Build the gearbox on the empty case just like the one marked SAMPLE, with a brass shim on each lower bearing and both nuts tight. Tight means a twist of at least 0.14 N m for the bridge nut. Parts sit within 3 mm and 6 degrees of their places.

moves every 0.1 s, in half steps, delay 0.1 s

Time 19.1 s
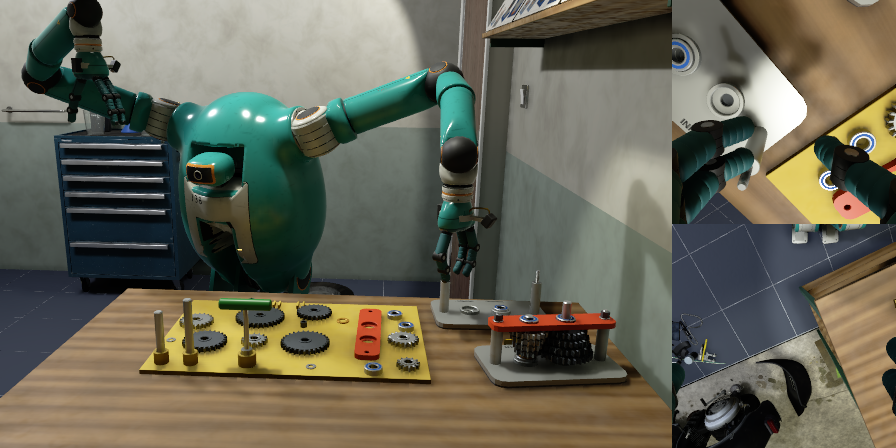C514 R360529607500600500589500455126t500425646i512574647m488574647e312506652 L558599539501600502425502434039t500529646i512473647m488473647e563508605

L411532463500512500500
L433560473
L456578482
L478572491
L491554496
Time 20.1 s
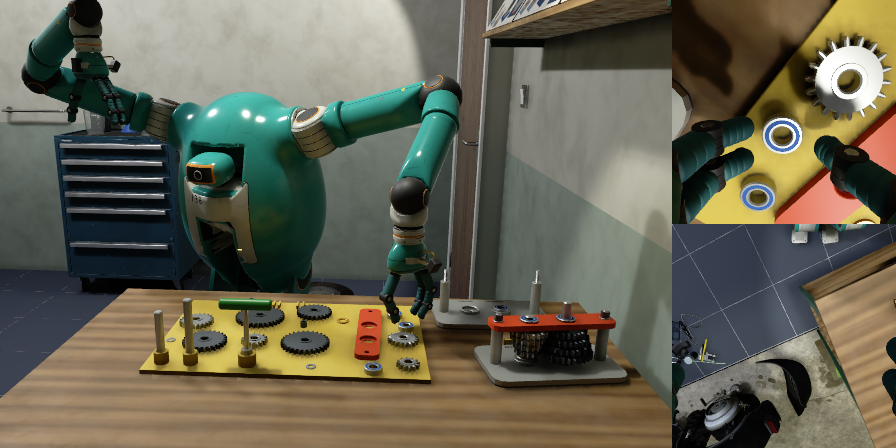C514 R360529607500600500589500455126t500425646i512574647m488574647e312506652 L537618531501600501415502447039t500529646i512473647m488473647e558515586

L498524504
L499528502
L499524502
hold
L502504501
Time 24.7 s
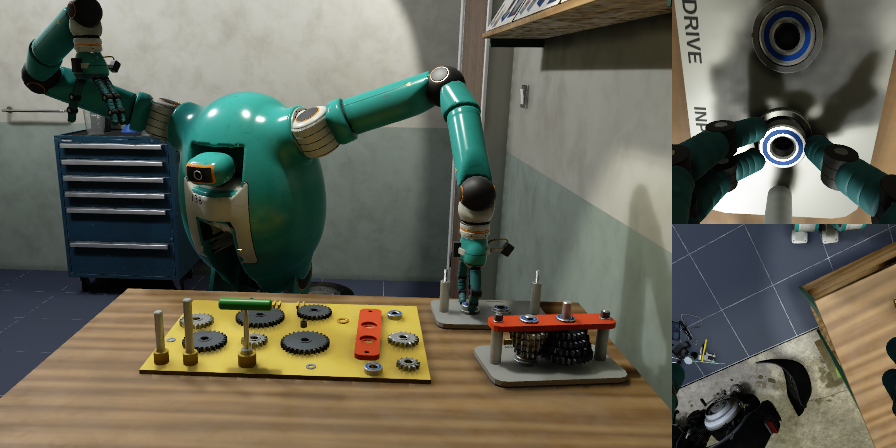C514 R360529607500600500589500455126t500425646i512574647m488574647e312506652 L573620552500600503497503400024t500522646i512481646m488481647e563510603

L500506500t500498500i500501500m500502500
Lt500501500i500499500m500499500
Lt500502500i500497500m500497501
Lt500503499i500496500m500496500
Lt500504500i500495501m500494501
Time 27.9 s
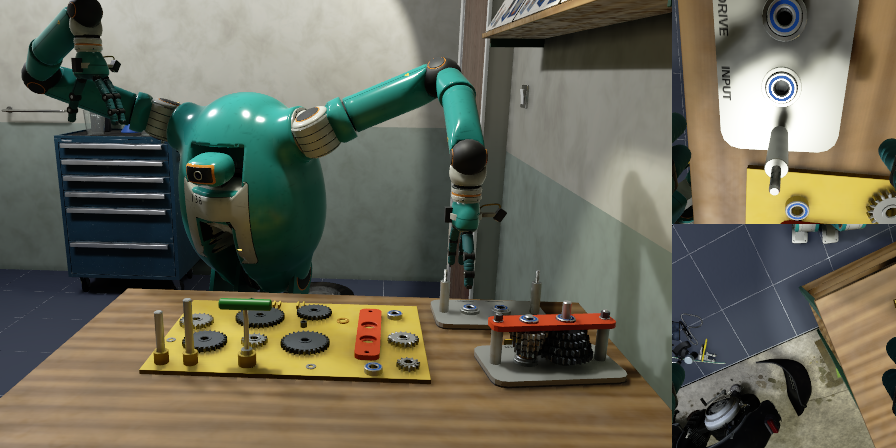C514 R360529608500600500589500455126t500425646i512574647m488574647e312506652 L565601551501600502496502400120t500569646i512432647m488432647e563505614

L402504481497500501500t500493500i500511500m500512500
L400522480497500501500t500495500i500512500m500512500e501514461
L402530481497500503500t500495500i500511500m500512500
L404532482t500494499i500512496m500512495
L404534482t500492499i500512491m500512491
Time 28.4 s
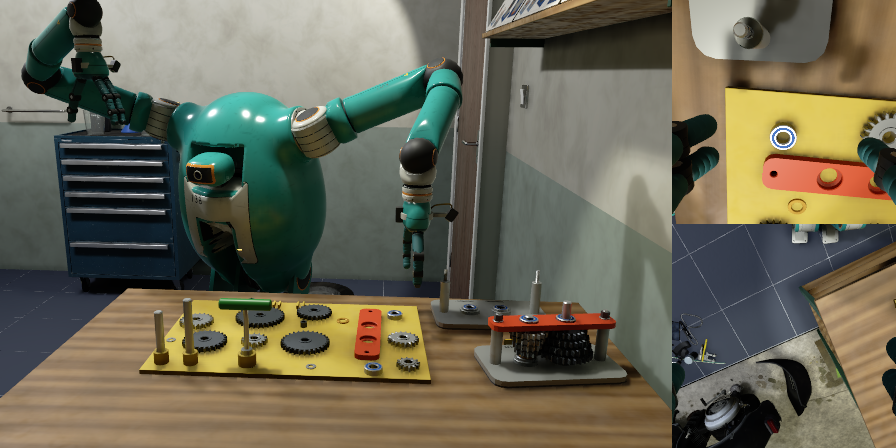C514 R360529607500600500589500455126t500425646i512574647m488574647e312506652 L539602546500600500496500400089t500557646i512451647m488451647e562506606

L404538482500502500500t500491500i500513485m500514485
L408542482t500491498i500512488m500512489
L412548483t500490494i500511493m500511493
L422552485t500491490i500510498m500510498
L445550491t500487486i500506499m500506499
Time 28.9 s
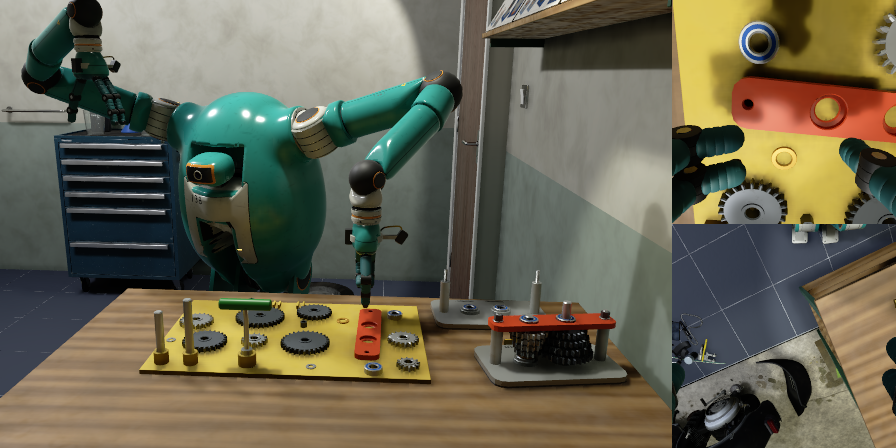C514 R360529607500600500589500455126t500425646i512574647m488574647e312506652 L514613541500600500495500400055t500543643i512471631m488471631e558514586

L470544494t500489490i500505500m500504500
L490526498t500492495m500502500
Lt500494499i500502500
Lt500495500
Lt500495500
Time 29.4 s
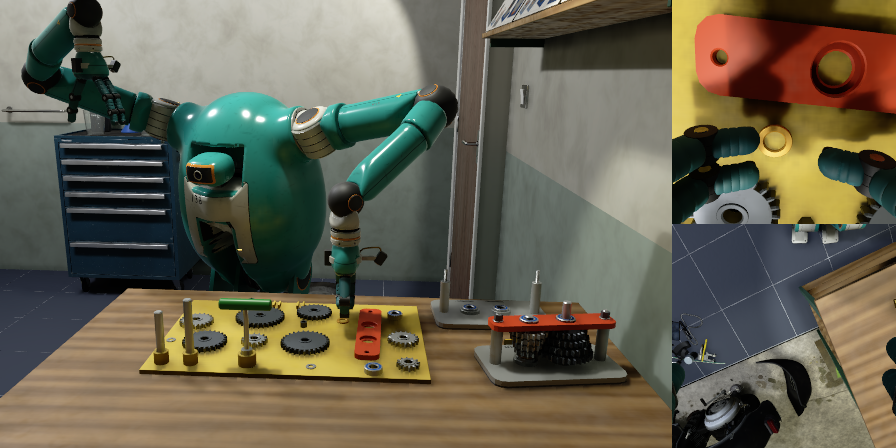C514 R360529607500600500589500455126t500425646i512574647m488574647e312506652 L506622540500600500496500400032t500528630i512478631m488478631e554520577

L499502502
L498512506
L495524511
L496528509498500499500
L498524504
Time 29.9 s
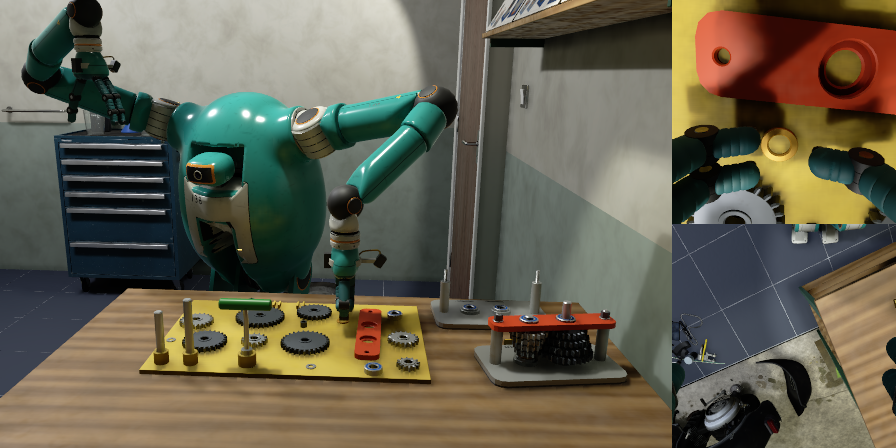C514 R360529607500600500589500455126t500425646i512574647m488574647e312506652 L506624541499600500496500400027t500523630i512479631m488479631e554521576

L500514500
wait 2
L500502500
L500504500
L500506500
hold
Li500499500
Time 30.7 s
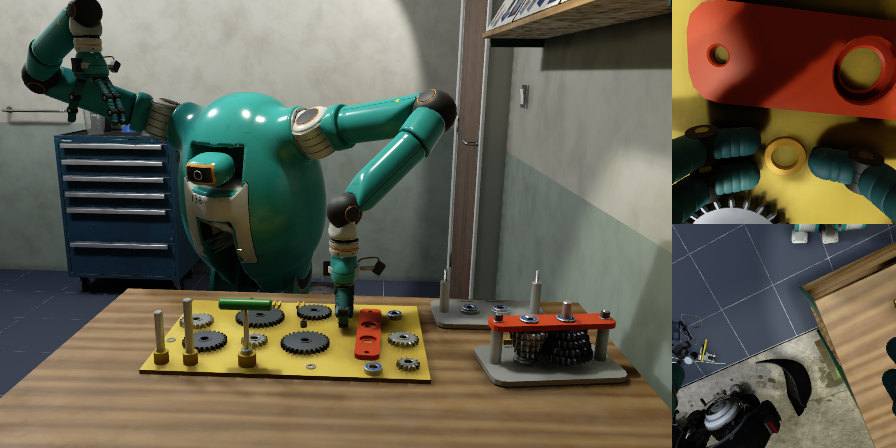C514 R360529608500600500589500455126t500425646i512574647m488574647e312506652 L505628542500600500496500400027t500523630i512479630m488479630e553523575

hold
Lt500497500i500504501m500504501
L500502500t500496500
Lt500496500i500504501m500504501
L499504497t500496500i500505500m500505500
Lt500497500i500505500m500505500
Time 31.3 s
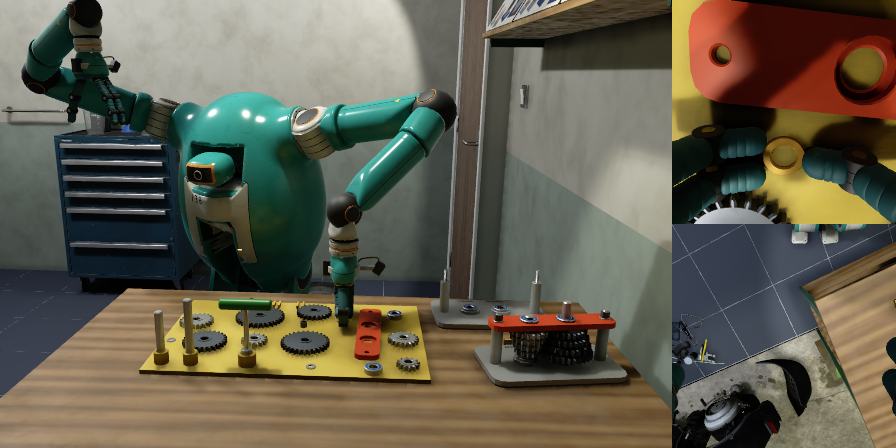C514 R360529607500600500589500455126t500425646i512574647m488574647e312506652 L505628542500600500496500400019t500519630i512483631m488483630e553523575

Lt500502500i500505500m500500501
Lt500501500i500501500m500499500
Lt500498498i500501499m500501499
Li500501499m500502499
L500502500t500497499m500503500
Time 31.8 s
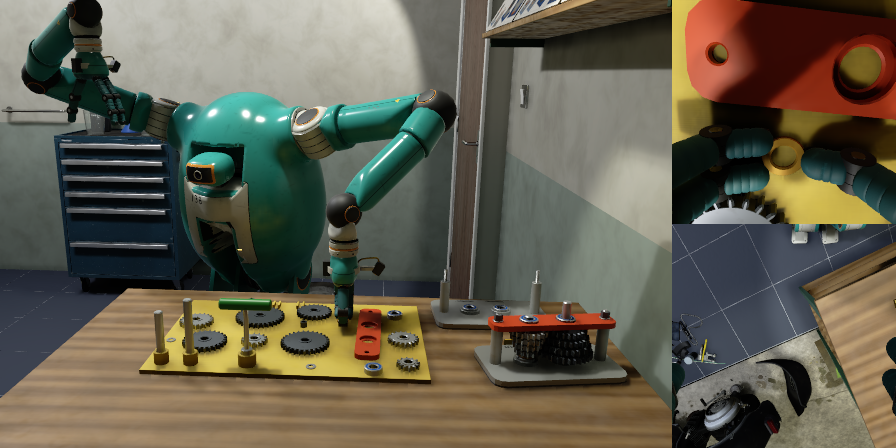C514 R360529607500600500589500455126t500425646i512574647m488574647e312506652 L505628542500600500496500400016t500518629i512486630m488484630e553523575

Li500502500m500503500
hold
Lt500497499
L500498500i500502499
L500492500
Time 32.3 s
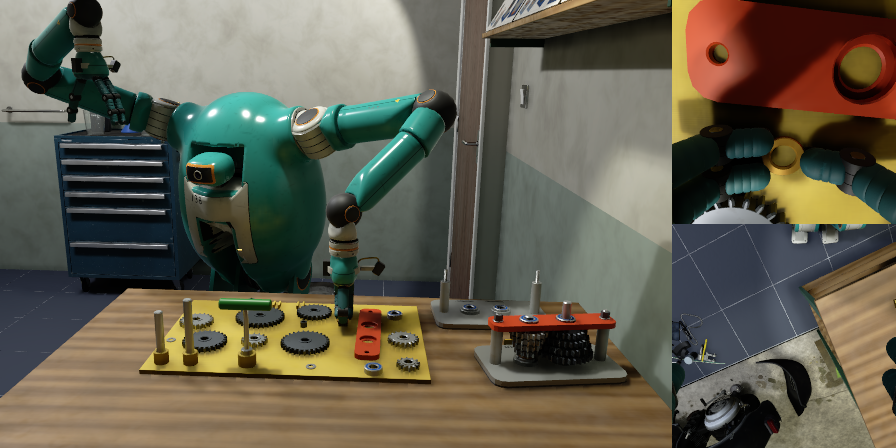C514 R360529607500600500589500455126t500425646i512574647m488574647e312506652 L505628542500600500496500400015t500518629i512486630m488485630e553523575

L503480499
L514458502500504500500
L528438505500506500500
L554434511502510501500
L577438512502512501500
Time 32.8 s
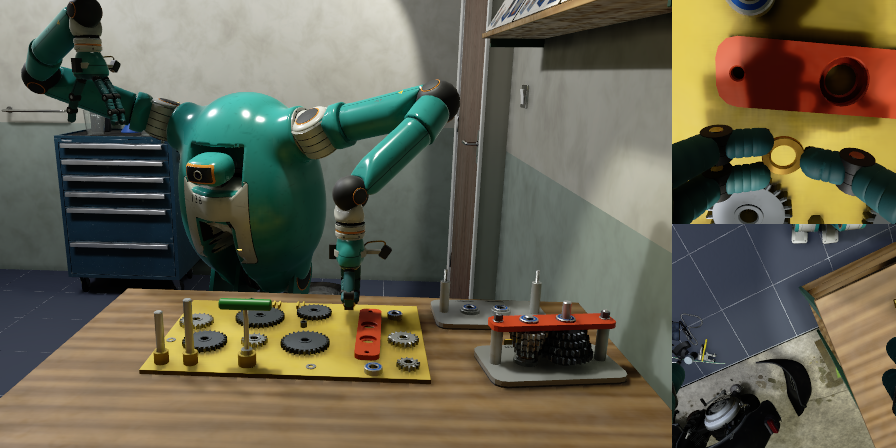C514 R360529607500600500589500455126t500425646i512574647m488574647e312506652 L510617542500600499492499400015t500518629i512486630m488485630e556518581

L592446514500514500500
L597454516500514500500
L601462518502512501500
L601466518503512499500e509478567
L602466516501514498500e508486560
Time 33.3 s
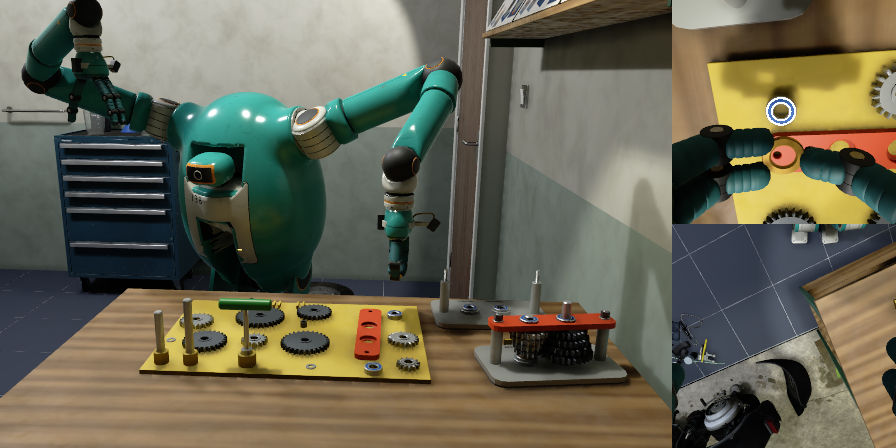C514 R360529607500600500589500455126t500425646i512574647m488574647e312506652 L535604546499600500480500402015t500518629i512486630m488485631e561506602

L600466515500514500500t500496499m500504499e505488552
L602468516500514500500e503490545
L603472517503514499500e502496538
L604480515501514498500
L602496516500514500500
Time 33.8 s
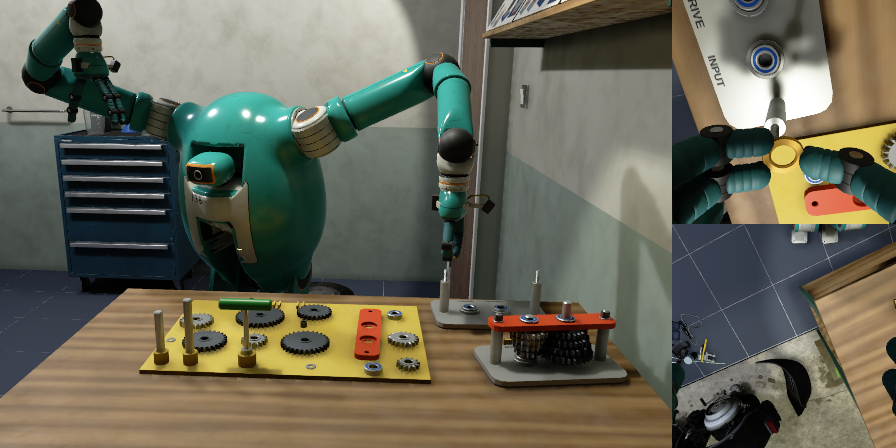C514 R360530607500600500589500455126t500425646i512574647m488574647e312506652 L563596550499600501468500405015t500518630i512486630m488485631e562503616

L595524515500514500500
L583554513501514498500
L558580507501514498500
L535590504501512498500e507532457
L517578501499508497500
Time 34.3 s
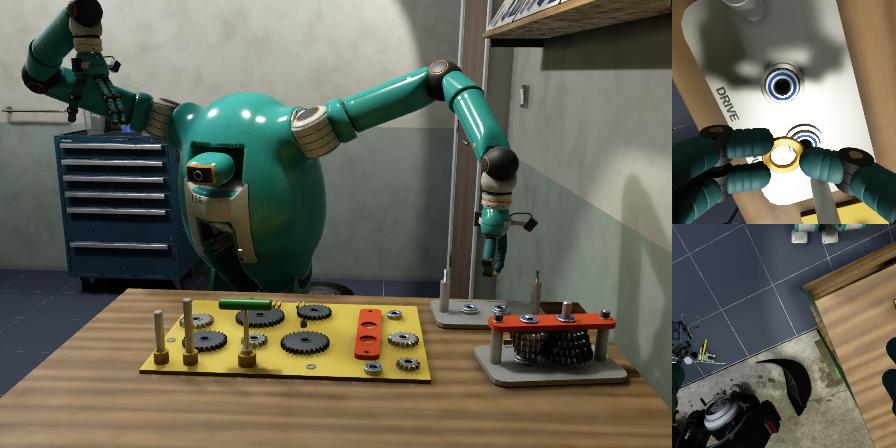C514 R360529607500600500589500455126t500425646i512574647m488574647e312506652 L584608554499600501457501410015t500518630i512486630m488485631e564507612

L507556499498504499500
L502530501
hold
L499500502
hold
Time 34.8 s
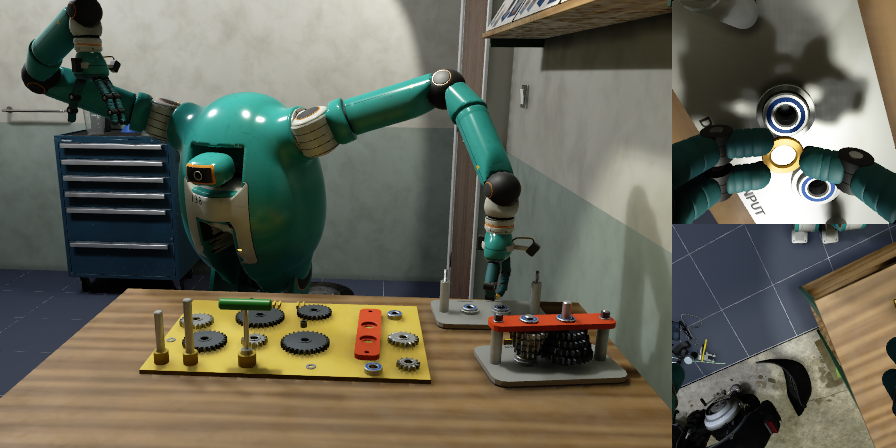C514 R360529607500600500589500455126t500425646i512574647m488574647e312506652 L586619554500600500454500411015t500518630i512486630m488485631e564511605

L501500498
L512506492
L521512487
L516518487t500496497i500502500m500504497
L507522494
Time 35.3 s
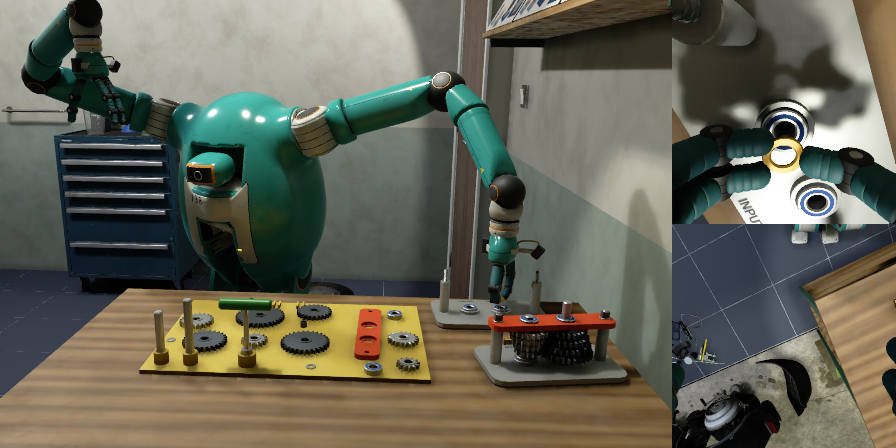C514 R360529607500600500589500455126t500425646i512574647m488574647e312506652 L589620552500600501454500411015t500518630i512486630m488485631e564513603

L503518499
L500512500t500497498i500501500m500503499
L500506500t500499500m500501500
Lt500501500i500499500m500499500
Lt500503501i500498500m500498500
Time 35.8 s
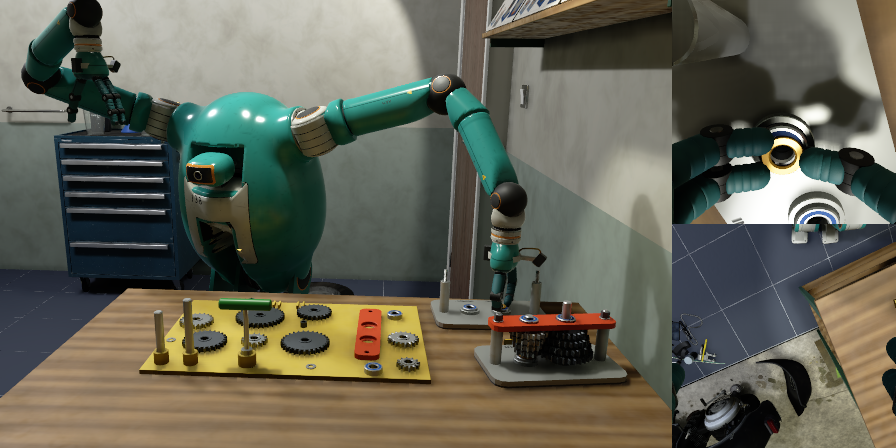C514 R360529607500600500589500455126t500425646i512574647m488574647e312506652 L589624552500600500454500411015t500518630i512486631m488485631e563514599

Lt500504501i500496500m500496500
Lt500505501i500495500m500495500
Lt500505500i500494500
Lt500504500i500496500
Lt500501500
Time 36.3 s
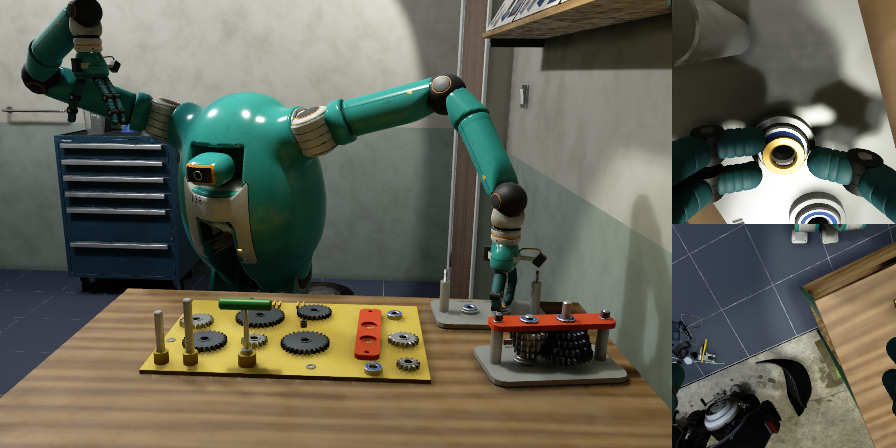C514 R360529607500600500589500455126t500425646i512574647m488574647e312506652 L589624552500600500454500411025t500523630i512481630m488480631e563514599

Lt500499500
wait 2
L500474500
L497446501500498500500
L488422504500496500500
L472408504500494500500
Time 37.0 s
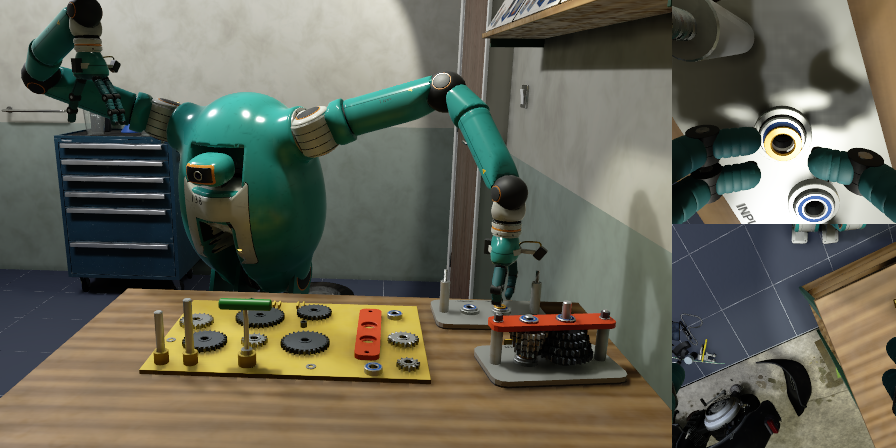C514 R360529607500600500589500455126t500425646i512574647m488574647e312506652 L589618552500600500455500411026t500522630i512479630m488479631e564512603

L450412505500492500500
L428430507500492500500t500504500i500496500m500496500
L408454508502492501500t500512501i500487502m500487502
L397476509502492501500t500515507i500485507m500485507
L392496510499492502500t500511506
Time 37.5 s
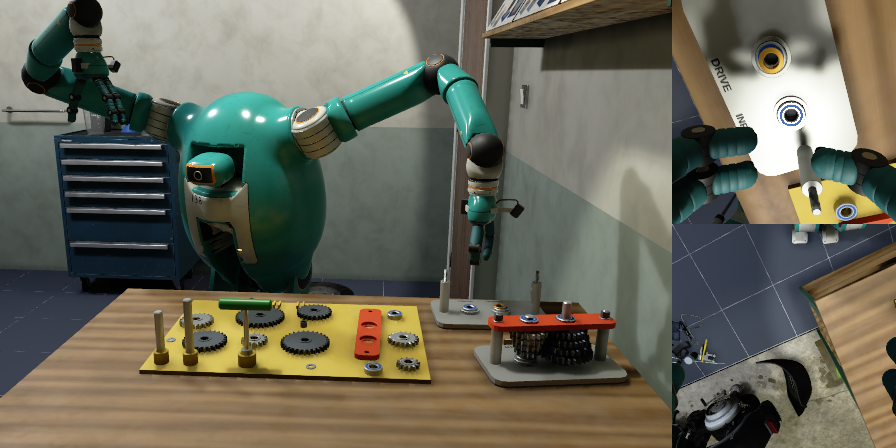C514 R360529607500600500589500455126t500425646i512574647m488574647e312506652 L573598553501600500461500408035t500527630i512475631m488475631e562503617

L392508510499492502500
L393512508501490503500m500498501e498496488
L393514508502490501500e499502480
L393514508500492500500e501504472
L392516510499492502500e500508463
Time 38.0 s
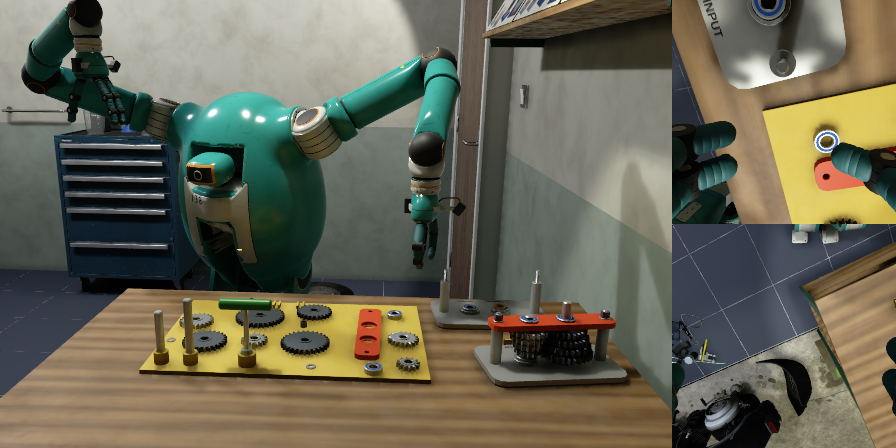C514 R360529607500600500589500455126t500425646i512574647m488574647e312506652 L544599556500600500468500405057t500538636i512463637m488463637e560500615

L392514510499492502500e501514455
L392516510500492500500e499522444
L393514508500492500500e497530434
L393514508499490502500
L391512507499490502500
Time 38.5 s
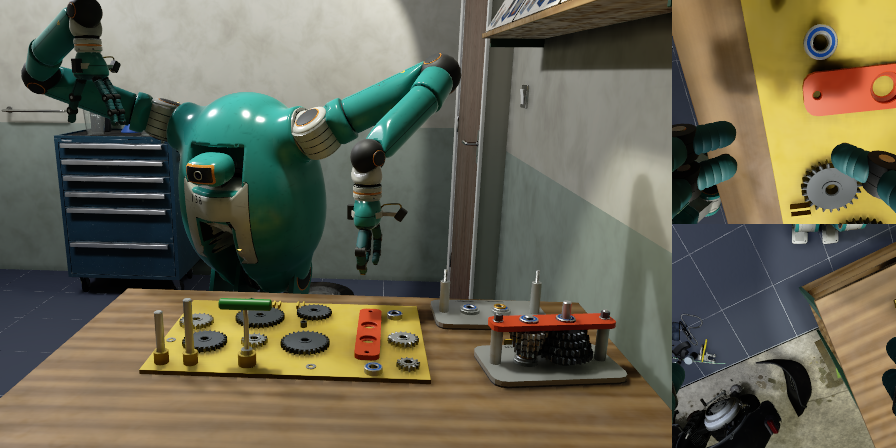C514 R360530607500600501589500455126t500425646i512574647m488574647e312506651 L515604559501600500475501403057t500538636i512463637m488463637e560505601

L392514510500492500500
L390514509500492500500
L390514509499490502500
L390514509499490502500
L391514512500492500500
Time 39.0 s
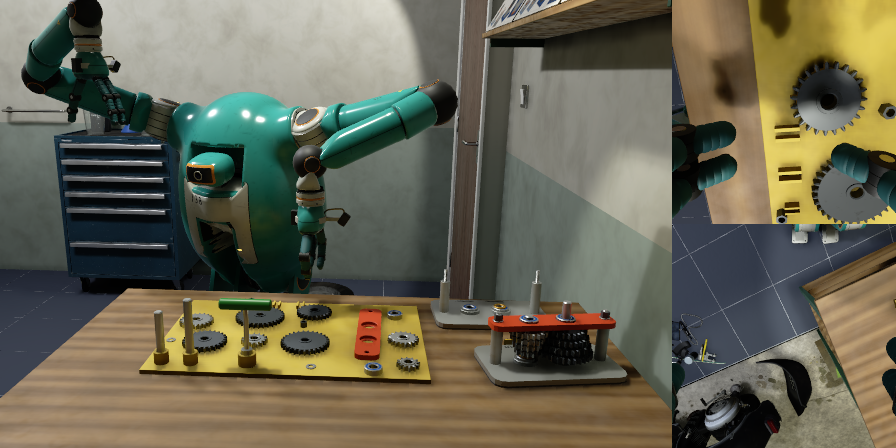C514 R360529607500600500589501455126t500425646i512574647m488574647e312506652 L486607561500600500483500402057t500538636i512463637m488463637e553520575

L391516512500492500500
L392516510499492502500
L395518509499492502500
L400522511500492500500
L421524508
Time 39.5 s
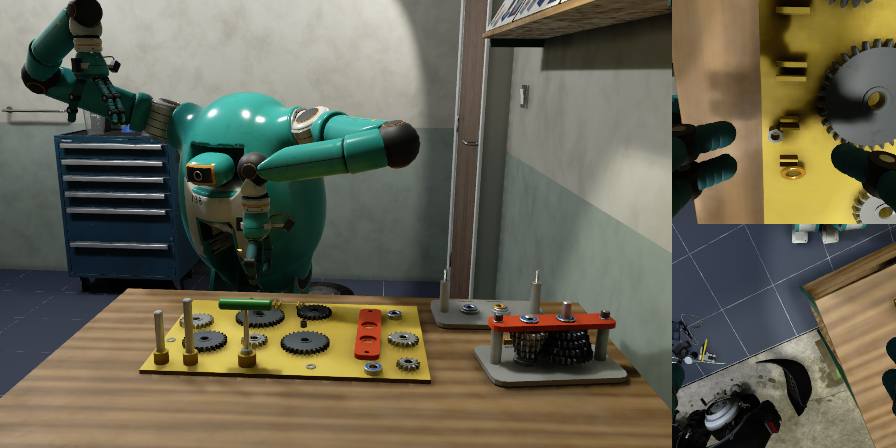C514 R360529607500600500589501455126t500425646i512574647m488574647e312506652 L457611564500600500490500400057t500538636i512463637m488463637e529539552

L448524505e445526482
L475516503e475510492
L493506501499498502500
hold
hold
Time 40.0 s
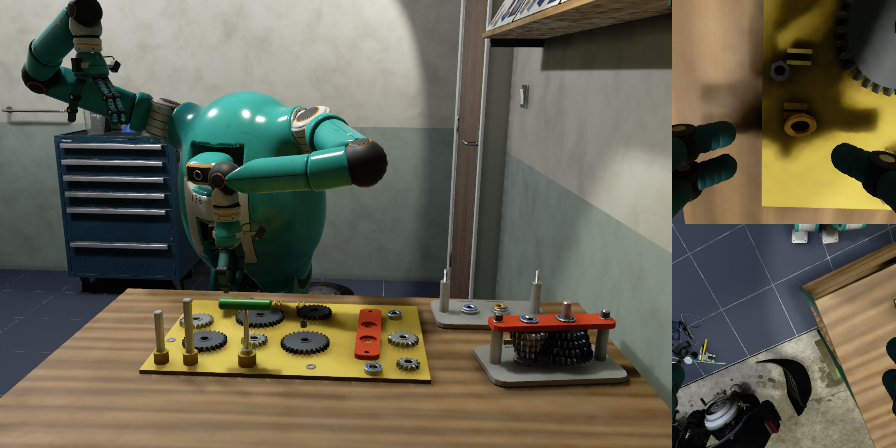C514 R360529607500600500589500455126t500425646i512574647m488574647e312506652 L444616565500600500493500400057t500538636i512463637m488463637e515546546

hold
hold
L502504516
L502510531
L502520531
L502528522
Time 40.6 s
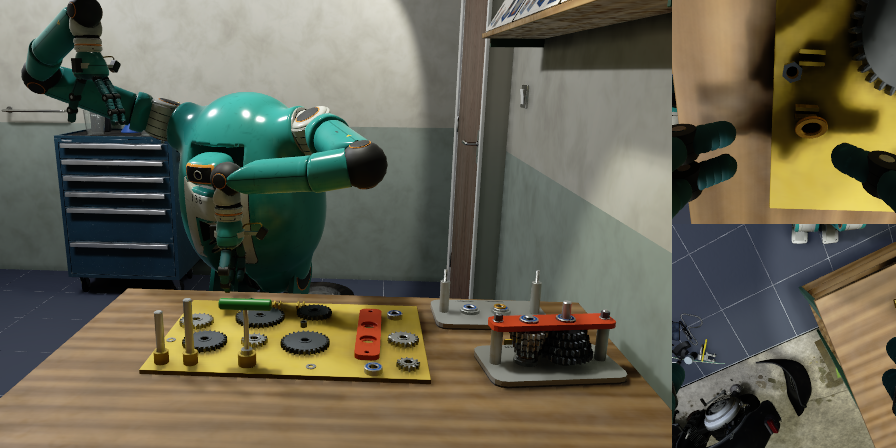C514 R360529607500600500589500455126t500425646i512574647m488574647e312506652 L444617568500600500493500400057t500538636i512463637m488463637e514547546

L499530513
L498528504
L500522500
L497514501
L493508501
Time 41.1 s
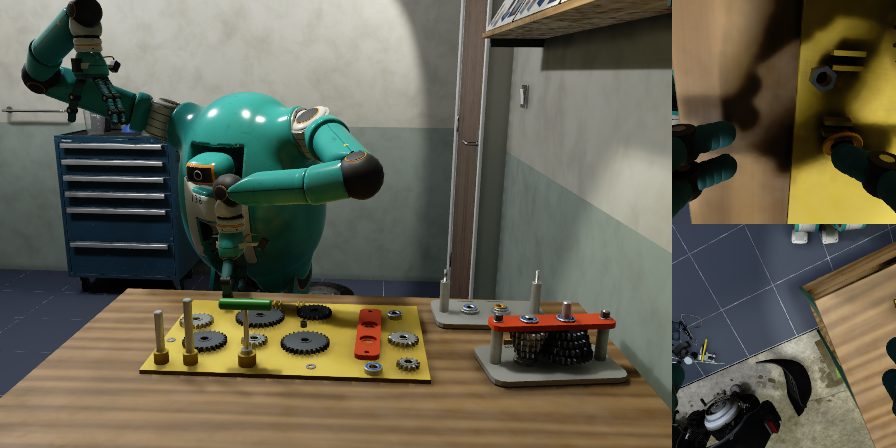C514 R360529607500600500589500455126t500425646i512574647m488574647e312506652 L445624572500600500493500400057t500538636i512463637m488463637e513552547

L489506500
L487504499
L487504499
L487504501t500501501
L487504501t500501502
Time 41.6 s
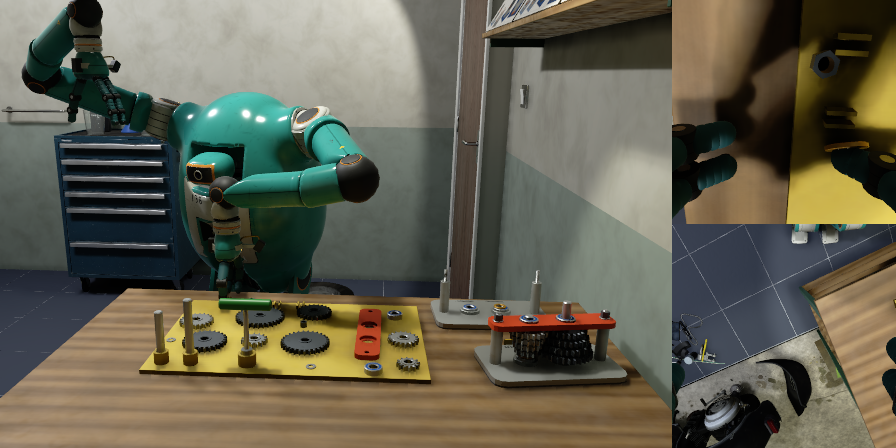C514 R360529607500600500589500455126t500425646i512574647m488574647e312506652 L442625571500600499493499400056t500537635i512463637m488463637e511554546

L491504501
Lt500502502
hold
L498502499
Lt500500499
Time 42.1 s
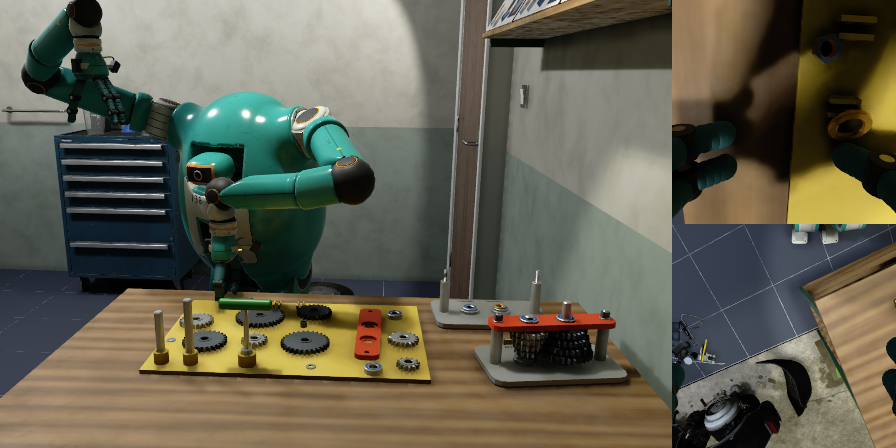C514 R360530607500600500589500455126t500425646i512574647m488574647e312506652 L440626572500600500493500400058t500539637i512463637m488463637e509555546

L500488500
L501472498
L502470496500520500500
L504484495501548498500t500499500i500500499m500500499e500474496
L502494494500568500500t500490493i500509493m500509493e502476496
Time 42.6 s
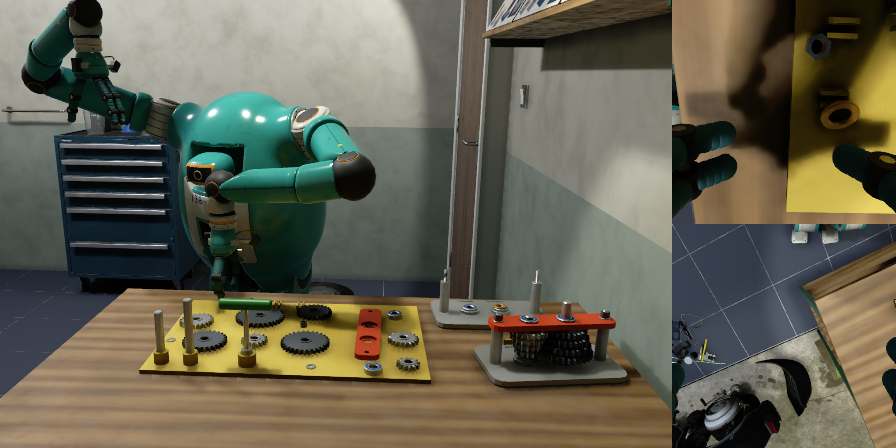C514 R360529607500600500589500455126t500425646i512574647m488574647e312506652 L440621571500600500487500401058t500538636i512463637m488463637e509552545

L502498494501574503500t500488493i500512493m500512493
L502496494503576503500t500490495i500511495m500511495
L502498494504578502500i500502499m500502499
L502498494504578502500i500503500m500503500
L502498494504578502500t500505503i500501500m500501500
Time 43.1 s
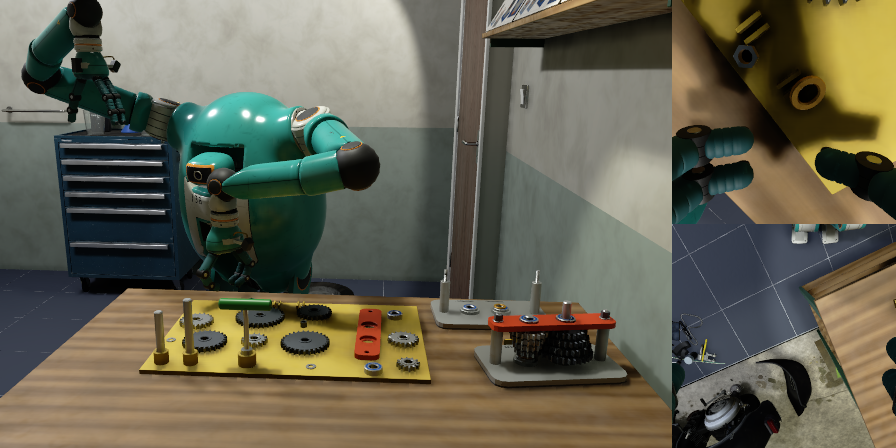C514 R360529607500600500589500455126t500425646i512574647m488574647e312506652 L441620570498600502428500431034t500526629i512475631m488475631e511547545

L502498494504578500500t500499501i500502500m500502500e501482498
L502500494504578500500t500498500
L502500494504578500500
L502500494504578500500t500498499
L502498494505578498500
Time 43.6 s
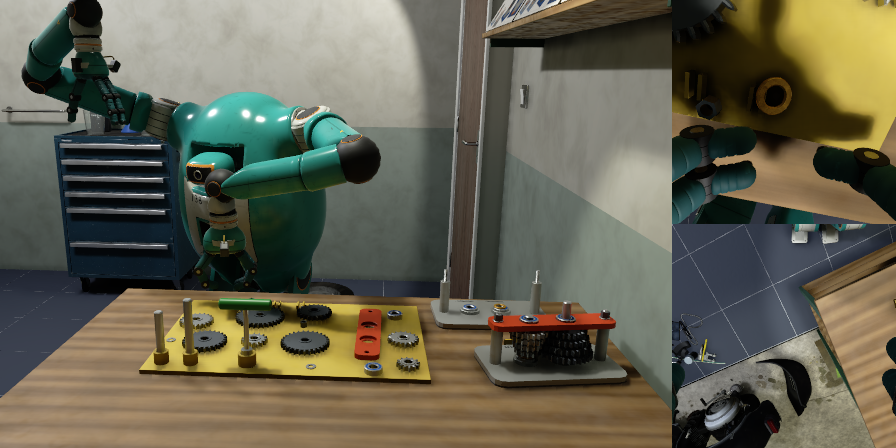C514 R360529607500600500589500455126t500425646i512574647m488574647e312506652 L442620568500600507400500496032t500526630i512476631m488476631e511544545

L502498494505578498500
L502500494506578496500
L500500494504578495500e479488493
L502498496504578495500
L502498496503578497500
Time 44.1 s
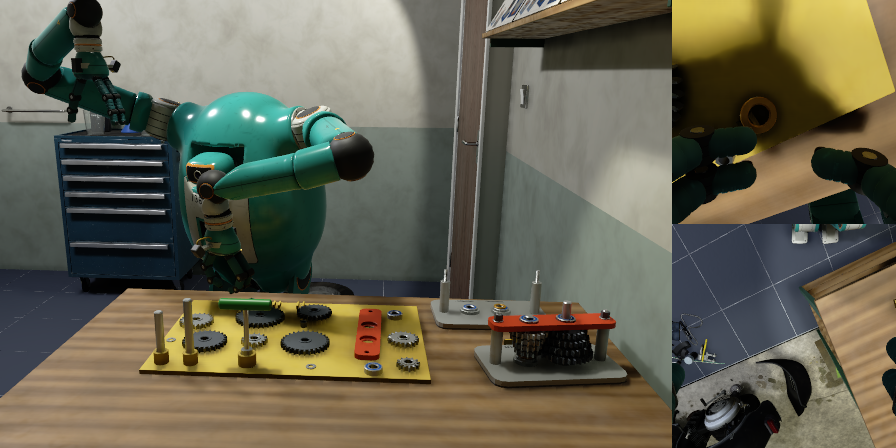C514 R360529607500600500589500455126t500425646i512574647m488574647e312506652 L442620567508599509423500564031t500525630i512476631m488476631e507542544

L502500496502578496500
L502500496499578497500
L502500494501574498500
L502500494501570498500
L505502489500550500500
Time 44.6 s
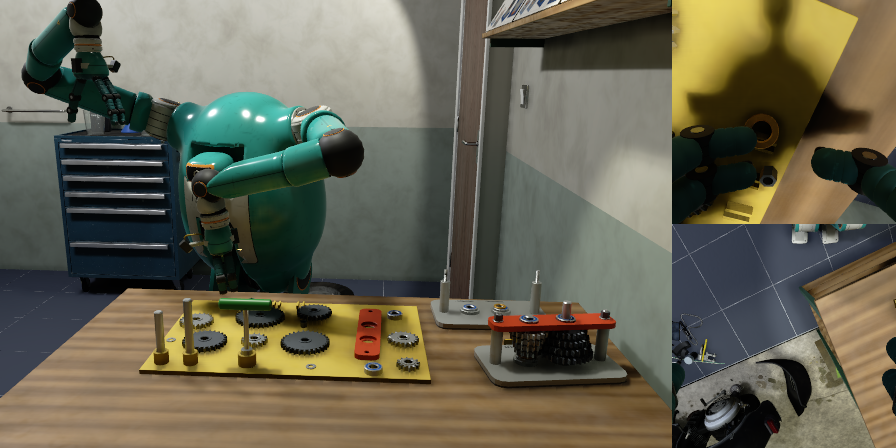C514 R360529607500600500589500455126t500425646i512574647m488574647e312506652 L443620565514599502485500599031t500525630i512476631m488476631e503540543

L510504480500522500500
L510506480
hold
hold
hold
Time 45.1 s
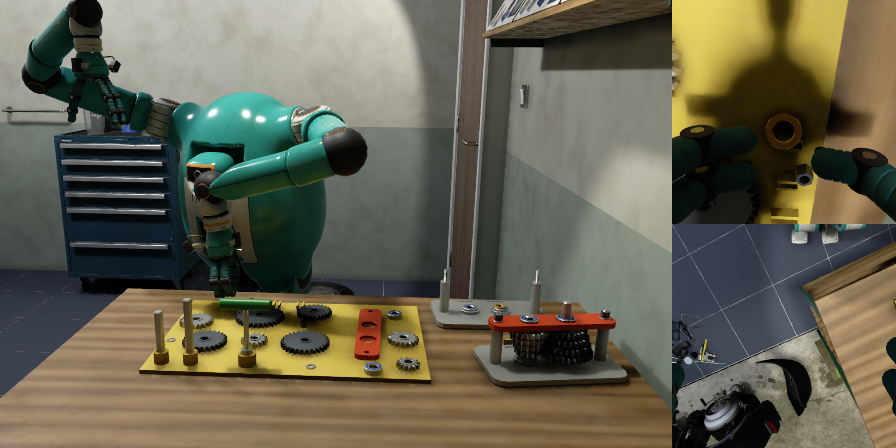C514 R360529607500600500589500455126t500425646i512574647m488574647e312506652 L445620562514599499508500600031t500525630i512476631m488476631e505540543

L499510502
L497522503e492506499
L497526501
L498520499
L502518501
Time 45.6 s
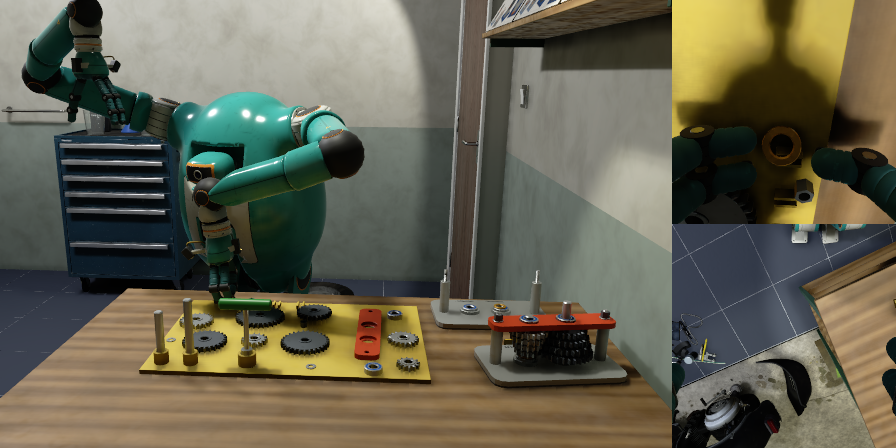C514 R360529607500600500589500455126t500425646i512574647m488574647e312506652 L444625562514599499507500600031t500525630i512476631m488476631e503541543

L500514500
L500508500
L500504500
hold
L500500500
hold
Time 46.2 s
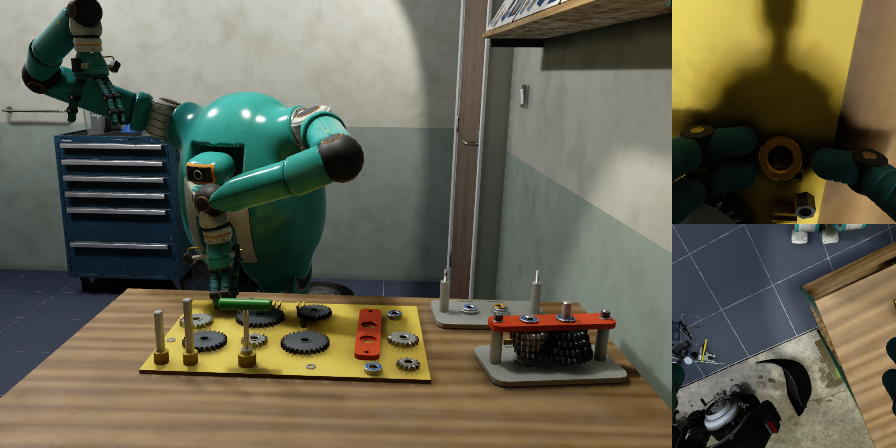C514 R360529607500600500589500455126t500425646i512574647m488574647e312506652 L444627562514599499507500600031t500525630i512476631m488476631e503543543

L500502500
hold
L500502500
Lt500497500i500504500m500504500
Lt500496500i500505500m500505500
Lt500496500i500505500m500505500
Lt500497500i500505500m500505500
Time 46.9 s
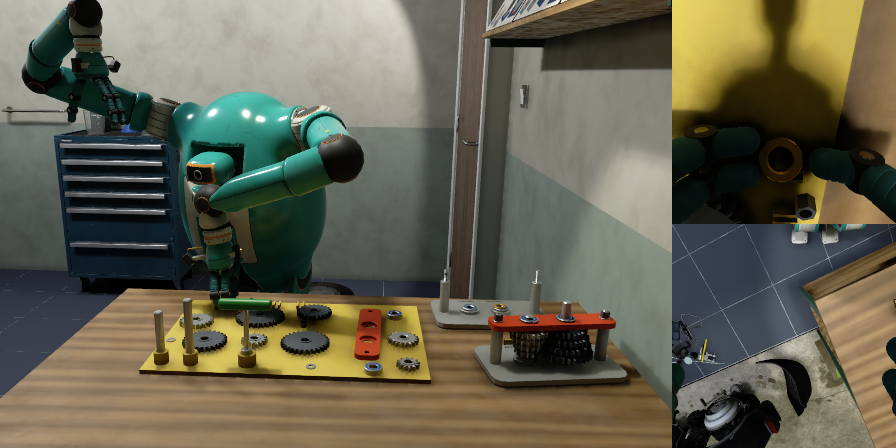C514 R360529607500600500589500455126t500425646i512574647m488574647e312506652 L444627562514599499507500600026t500522630i512479631m488479631e503543543

Lt500497500i500505500m500505500
Lt500497500i500505500m500505500
Lt500501500i500505500m500500499
L500502500i500505500m500499499
Lt500500499i500501500m500501499
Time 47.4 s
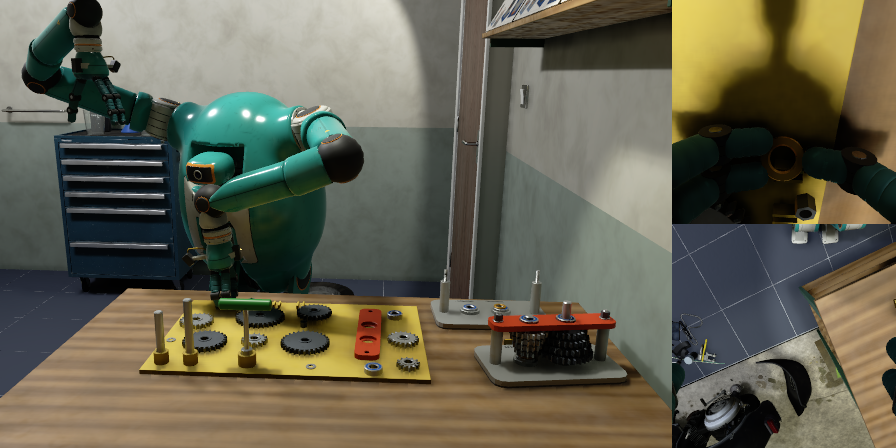C514 R360529607500600500589500455126t500425646i512574647m488574647e312506652 L444627562514599499507500600017t500520630i512486631m488484631e503543543

Lt500496498m500503499
Lt500495498i500501499m500504499
hold
hold
L500492500i500502499
